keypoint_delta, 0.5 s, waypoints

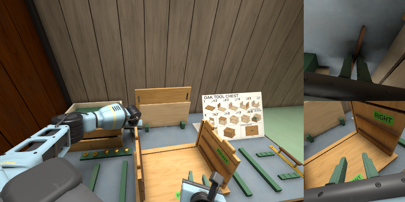R 164 452 242, 25 50 83, 95 1 -30, 36. L -128 585 603, -11 96 25, -99 -10 -7, 12. Base. Head 31 29. Camera 600, 0 49 87, 100 0 0

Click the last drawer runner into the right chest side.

R500501501500499500500499500 L500498502495499499504500500 B500500500 E499500
